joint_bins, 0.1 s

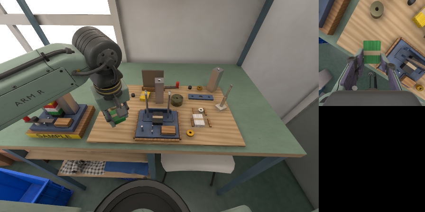R joints -77 108 59 134 -115 -96 -79, 547 26 99, 16 5 -99, 27 -96 0, 39. Torso joints 606. Base. Head -17 47. Camera 232 -24 455, 65 -20 -73, -30 -95 0

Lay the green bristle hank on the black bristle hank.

136 127 121 132 122 127 138 77 128 128 128 128 128 128
